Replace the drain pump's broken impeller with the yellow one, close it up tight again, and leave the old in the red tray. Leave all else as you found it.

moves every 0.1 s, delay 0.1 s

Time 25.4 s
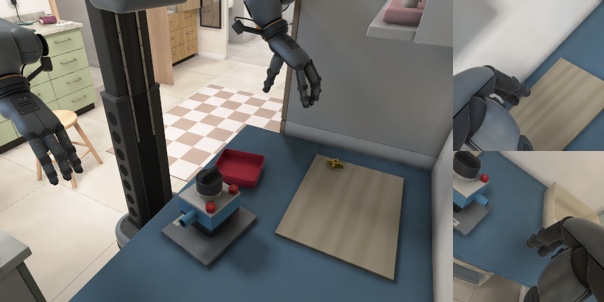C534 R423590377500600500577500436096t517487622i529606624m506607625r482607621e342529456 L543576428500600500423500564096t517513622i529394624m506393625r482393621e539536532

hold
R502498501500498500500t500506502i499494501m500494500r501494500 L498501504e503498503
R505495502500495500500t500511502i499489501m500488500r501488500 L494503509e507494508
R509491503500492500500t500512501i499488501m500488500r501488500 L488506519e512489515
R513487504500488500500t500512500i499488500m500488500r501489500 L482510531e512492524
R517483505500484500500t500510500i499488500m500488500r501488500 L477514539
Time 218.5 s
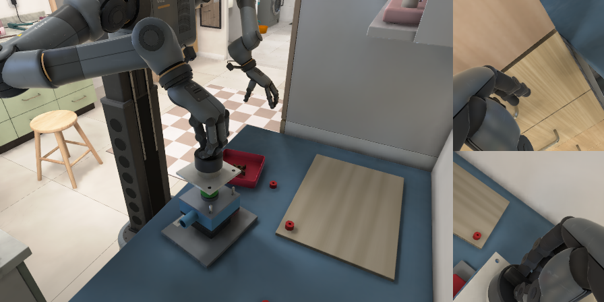C534 R498586384500600500584500445007t517534623i524558625m506556624r487554621e389557408 L538633540500600500410500543096t517513622i529394623m506393625r482393621e517537626

R500500500
hold
R500501500
R500507500499498499500
R500514500
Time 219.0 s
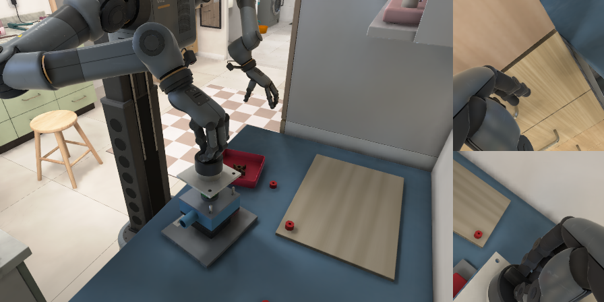C534 R498588384500600500584500446007t517534623i524558625m506556624r487554621e389557408 L538633540500600500410500543096t517513622i529394623m506393625r482393621e517537626

R499518500499499499500
R499517500
R500511500
hold
hold
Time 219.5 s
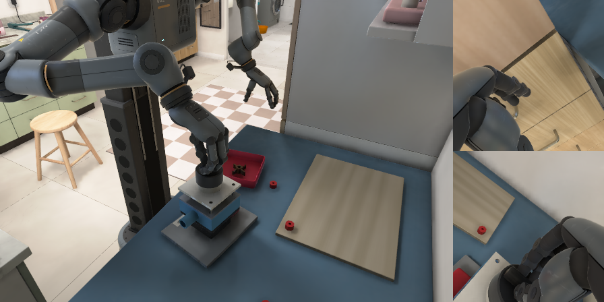C534 R498595384501600499585498447007t517534623i524558625m506556624r487554621e388560410 L538633540500600500410500543096t517513622i529394623m506393625r482393621e517537626

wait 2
R499502500
R499504500
R500505500
R500505500
R500505500
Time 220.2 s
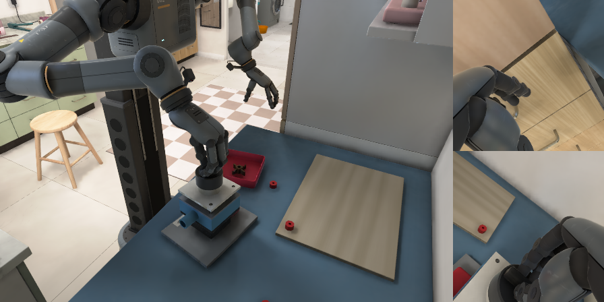C534 R498597384501600499585498447007t517534623i524558625m506556624r487554621e388560411 L538633540500600500410500543096t517513622i529394623m506393625r482393621e517537626

R500505500
R500505501
R500505501
R500506500
R500504500
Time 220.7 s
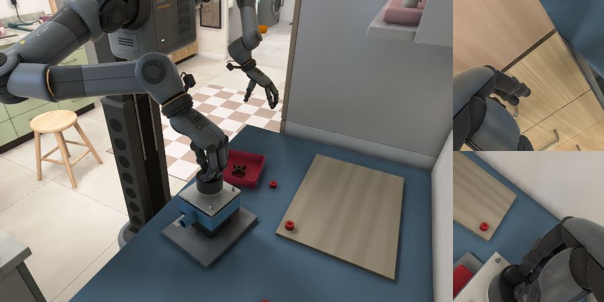C534 R498600384501600499585498447007t517534623i524558625m506556624r487554621e388562411 L538633540500600500410500543096t517513622i529394623m506393625r482393621e517537626

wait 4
R500501500
hold
hold
Rt501512496i499493497m500496498r500498499
Rt500501500i500499500m500499500r500499500
Rt500499500i500501500m500501500r500501500
Rt500499500i500501500m500502500r500502500
Rt500498500i500502500m500502500r500503500
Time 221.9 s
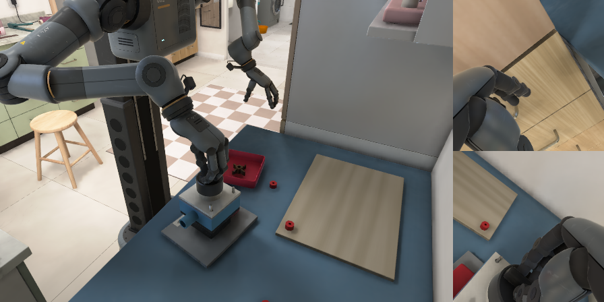C534 R498601384501600499585498447010t517532623i525559625m506558625r487555621e388562411 L538633540500600500410500543096t517513622i529394623m506393625r482393621e517537626

R500499500t500498500i500503500m500503500r500503500e499496499
R500491500t500492500i501509500m500509500r499511500
R501483500t500492500i501510500m500511500r499514500
R506479500500501500500i501507500r499511500
R513481499500503500500
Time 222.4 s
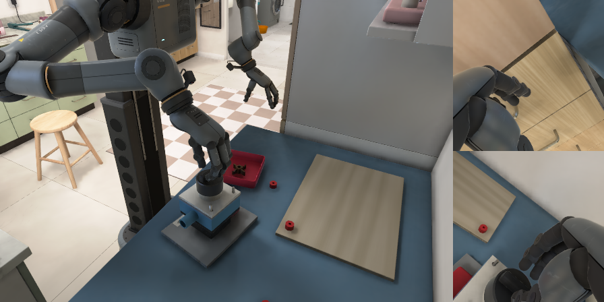C534 R499597384501600499585498447027t517525623i526569625m506568625r486568621e388560411 L538633540500600500410500543096t517513622i529394623m506393625r482393621e517537626

R525496498500506500500
R535513497500508500500
R539526496500510500500
R540532496500510500500
R540535498500510500500
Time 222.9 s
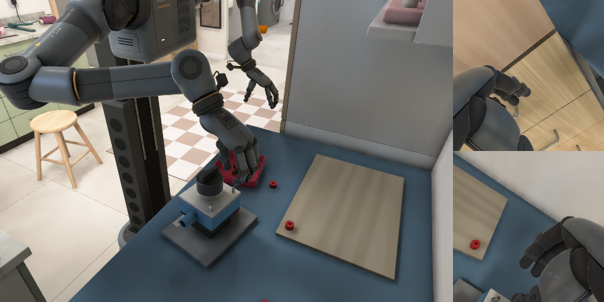C534 R515601382500600499577499436031t516523623i526570625m506570625r485571621e402561403 L538633540500600500410500543096t517513622i529394623m506393625r482393621e517537626

R540536499500510500500
R540536499500509500500
R540536499500509500500
R538535499500509499500
R533532499500508499500
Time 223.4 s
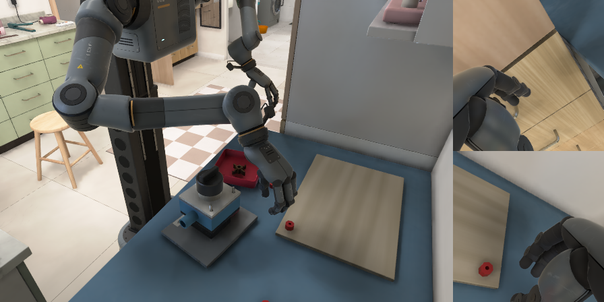C534 R538621381499600499563500422031t517523623i526570625m506570625r485571621e431577406 L538633540500600500410500543096t517513622i529394623m506393625r482393621e517537626

R523525499500505500500
R512517500500503500500
R504508500
hold
R500500500
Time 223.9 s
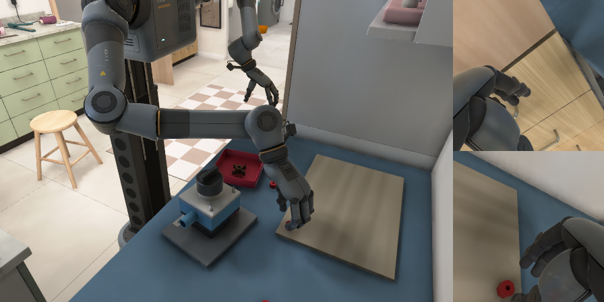C534 R545629381499600500559500419031t517523623i526570625m506570625r485571621e440580409 L538633540500600500410500543096t517513622i529394623m506393625r482393621e517537626

hold
R500501501
R500505502
R501510503500500499500
R501516502
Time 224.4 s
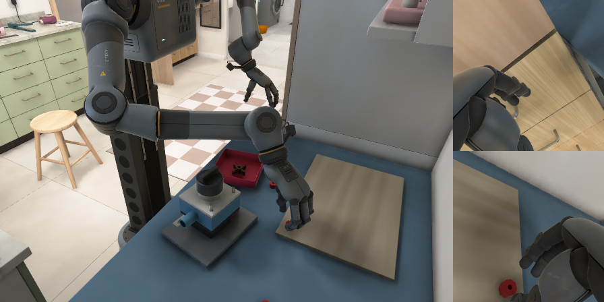C534 R545630381500600500559500419031t517523623i526570625m506570625r485571621e440580409 L538633540499600500410500543096t517513622i529394623m506393625r482393621e517537626

R501520502
R500518502
R500512500500501500500
R500506500
hold
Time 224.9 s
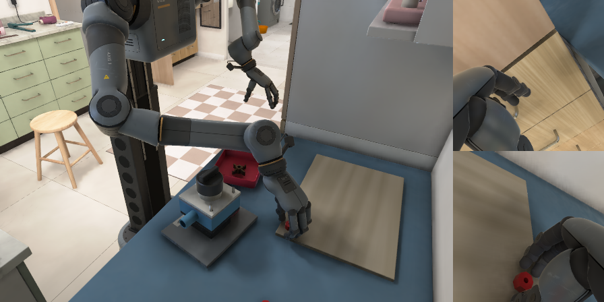C534 R546638382500600500558499419031t517523623i526570625m506570625r485571621e440583412 L538633540500600500410500543096t517513622i529394623m506393625r482393621e517537626

hold
Rt500505500i499495500m500495500r500494500
hold
Rt500499500i499494500m500495500r501494500
Rt500497500i499494500m500495500r501494500
Ri499493500m500495500r501494500
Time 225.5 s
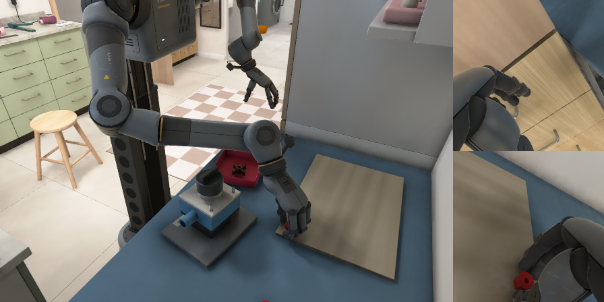C534 R546638382501600500558499418023t517526623i525567625m506565625r486565621e440583412 L538633540500600500410500543096t517513622i529394623m506393625r482393621e517537626

Ri499493499m500494500r501494500
Ri499492499m500494500r501494500
Ri499493499m500494499r501494500
Rm500494500r501494500
Ri500495500m500495500
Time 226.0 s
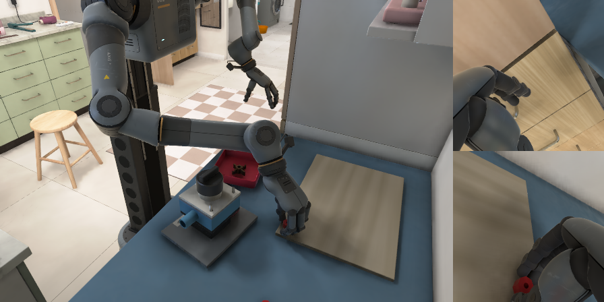C534 R546638382501600500558499419017t516523623i524557625m506557625r487556621e440583412 L538633540500600500410500543096t517513622i529394623m506393625r482393621e517537626

Rt501505500i500499500m500500499r500497499
Rt501512498i500498499m500501499
Rt501516496i500495497m500499498
Rt501515496m500497498
R500499500t501514497i499491497m500494498r500498500
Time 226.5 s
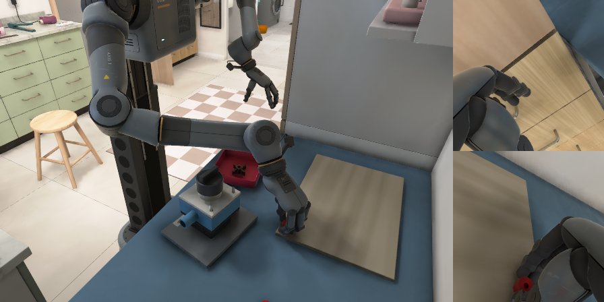C534 R545638382500600500558500419013t516527623i524556625m506557625r487551621e440583412 L538633540500600500410500543096t517513622i529394623m506393625r482393621e517537626

R500495500t501512498m500493498
R499485499
R499472500t502513497e496490490
R495463501500498500500
R488456501500497500500
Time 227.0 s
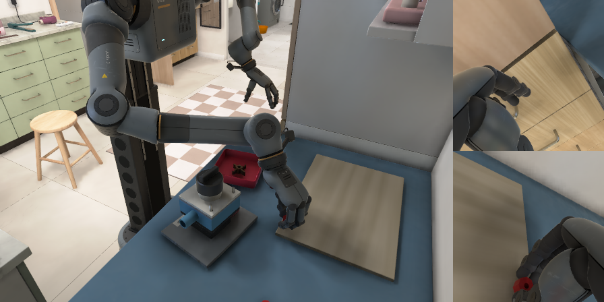C534 R545630382501600500558499419013t516526624i524555625m506555625r487549621e438580409 L538633540499600500410499543096t517513622i529394623m506393625r482393621e517537626

R479456502501497500500
R469461503501495500500
R461469504500493500500
R455477504500492500500
R454483505500492501500
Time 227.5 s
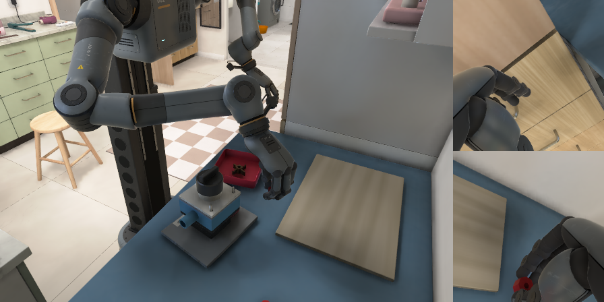C534 R532611383501600500564499423013t516526624i524555625m506555625r487549621e425574404 L538633540499600500410499543096t517513622i529394623m506393625r482393621e517537626

R457486505500493501500e454477499
R466489504501494500500
R477492502501496500500
R488496501500498501500
hold
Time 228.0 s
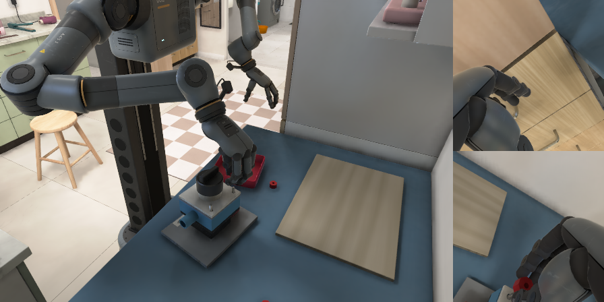C534 R512604386501600500573499432013t516526624i524555625m506555625r487549621e403564404 L538633540500600500410500543096t517513622i529394623m506393625r482393621e517537626

R500500500
hold
hold
R500501500
R501504499
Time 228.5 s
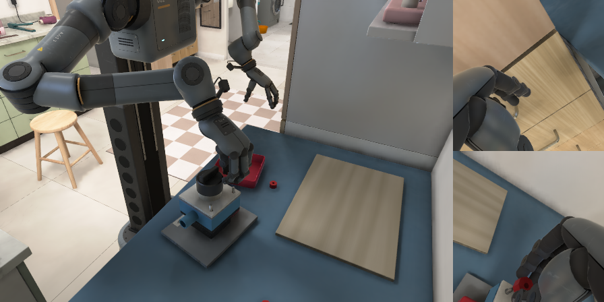C534 R511604386500600500573500432013t516526624i524555625m506555625r487549621e402564404 L538633540499600500410499543096t517513622i529394623m506393625r482393621e517537626

R501505499
R502505499
R501505499
R501505499499500500500
R501506499
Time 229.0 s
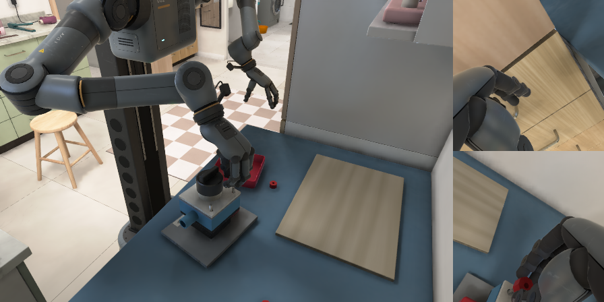C534 R512606385500600500573500432013t516526624i524555625m506555625r487549621e402565405 L538633540499600500410499543096t517513622i529394623m506393625r482393621e517537626

R502506499
R501506499
R500506500
R499506501
R500506500
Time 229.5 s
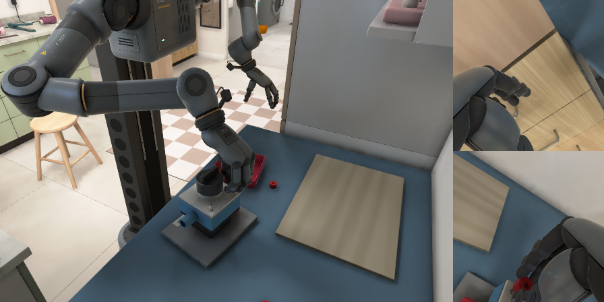C534 R512610385500600499573499432013t516526624i524555625m506555625r487549621e403566405 L538633540499600500410500543096t517513622i529394623m506393625r482393621e517537626

R500505500
R500505500
R500505500
hold
hold
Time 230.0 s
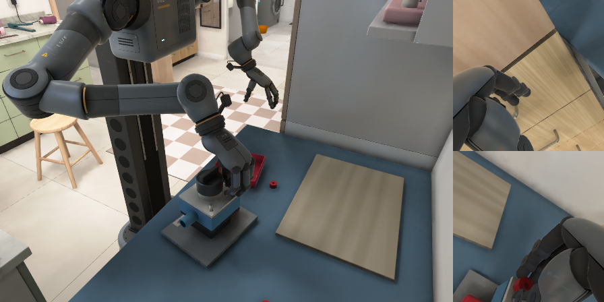C534 R512613385500600499573499432013t516526624i524555625m506555625r487549621e403567406 L538633540500600500410500543096t517513622i529394623m506393625r482393621e517537626

R500499500t501511498i500494498m500495498
Rt500504499i500498499m500498499
Rt500499500i500501500m500501500
R499499500t500499500i500501500r500502500
R497500502500505500500t500499500i500502500m500502500r500503500
R494501503501510500500t500498500i500502500m500502500r500503500
R495501502501513500500t500495499i500505499m500506499r499506500
R498502500501512500500t500493500i501513499m500514499r499512500
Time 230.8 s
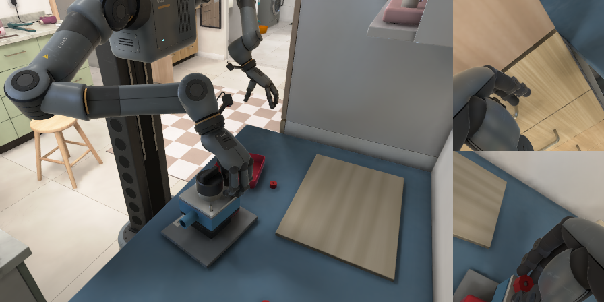C534 R511612385500600500566500425021t516523624i525561626m506560626r487552620e404570407 L538633540499600500410499543096t517513622i529394623m506393625r482393621e517537626

R502501492500507500500t500497500i501513498m500514498r499516500
R507500485500503500500t500501500i501510499m500508499r499514501
R516499494t500504500i500501500m500501500
R521500511m500498501
R514500529t502509500i500497501r500501500e513507500
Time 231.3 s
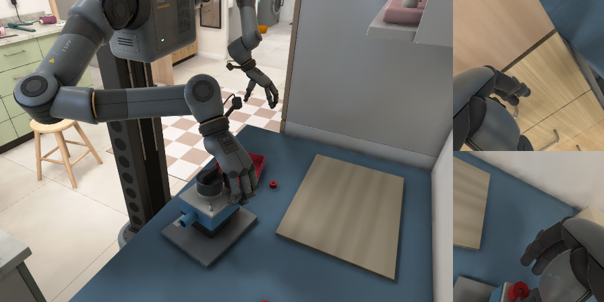C534 R514613382500600501559501419042t515515624i526574624m506573624r485570621e408572406 L538633540500600500410500543096t517513622i529394623m506393625r482393621e517537626

R500500537t502509500
R479500514t501503500m500499500
R467500485t501500500
R482500470t500498500r501494499
R505501470m500494498
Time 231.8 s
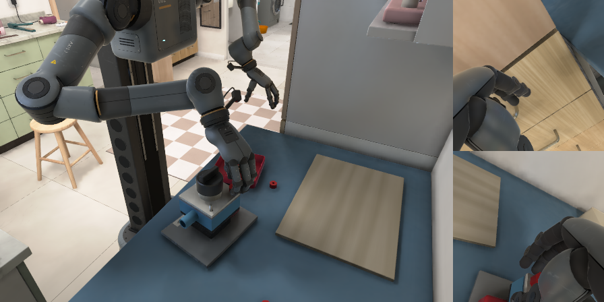C534 R512613390501600500560500420033t517524624i526571625m506576626r485573622e404571407 L538634541499600500410499543096t517513622i529394623m506393625r482393621e517537626

R523500487
R526501509
R516500529t502508499
R499499536e499504503
R477500513t501502500
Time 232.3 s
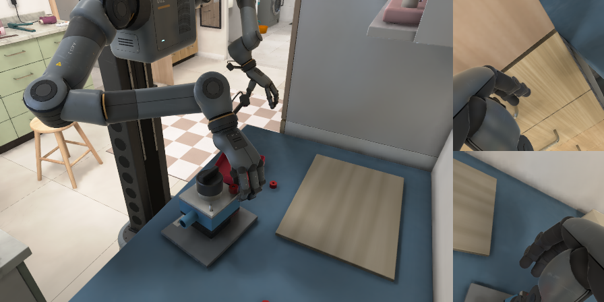C534 R518613388500600501559500419033t516521624i526571625m506570624r485571621e412574406 L538633540499600500410499543096t517513622i529394623m506393625r482393621e517537626

R466500484
R482501469
R505501470
R521499487m500498500
R525500509
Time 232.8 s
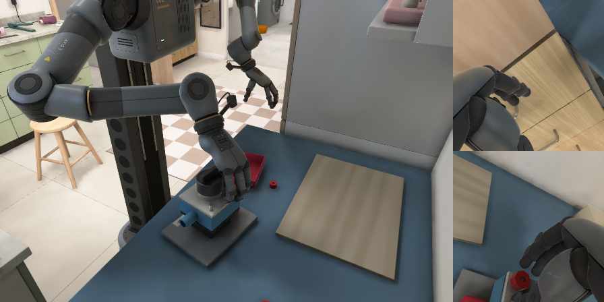C534 R511613383500600501559500420032t517523624i526571625m506571624r485571621e406570406 L537633540500600500410500543096t517513622i529394623m506393625r482393621e517537626

R516500529
R501500536t501507499
R478500513t500502500e479494503
R466500484t499500500e467483502
R481501470t500499500e483487499
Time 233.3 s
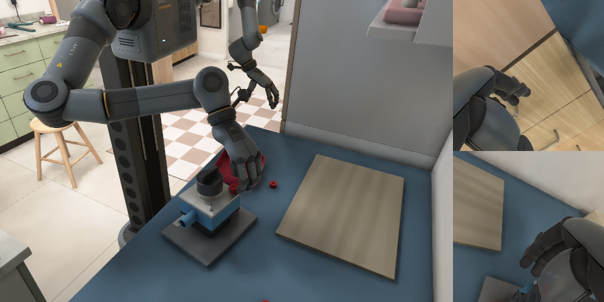C534 R515613392501600500559500420030t517524624i526571625m506570624r485576622e408573407 L538634541499600500410499543096t517513622i529394623m506393625r482393621e517537626

R504501470e508496495
R521499487
R526500509
R516500529t502507500
R500500536t502506499
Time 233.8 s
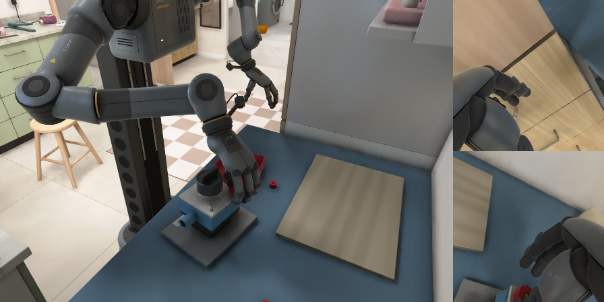C534 R516613384500600501559501419036t516518624i526571625m506571625r485571621e410571405 L538633540500600500410500543096t517513622i529394623m506393625r482393621e517537626

R478500514t500502500
R466499484
R481501469t500499500
R504502469e508494493
R522499486
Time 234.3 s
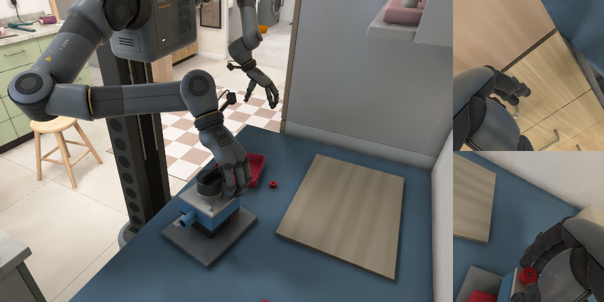C534 R510613385501600501559500420032t517523624i526571625m506571625r485571621e405570406 L538633540500600500410500543096t517513622i529394623m506393625r482393621e517537626

R526499509
R516500529t502507500
R500500536t501507500
R478500514t500502500
R466499484
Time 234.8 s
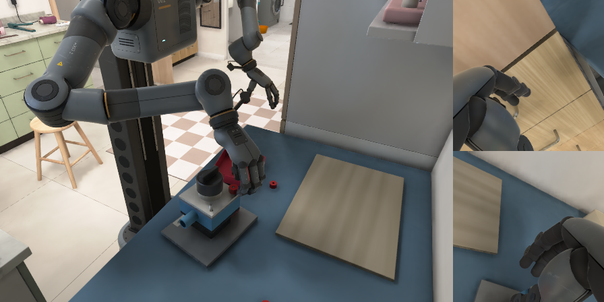C534 R517613392500600500559500419031t517523624i526571625m506571625r485571621e411573406 L539634540499600500410499543096t517513622i529394623m506393625r482393621e517537626

R481500470
R505501470
R522500486
R525501509e523506496
R516500529e514507500
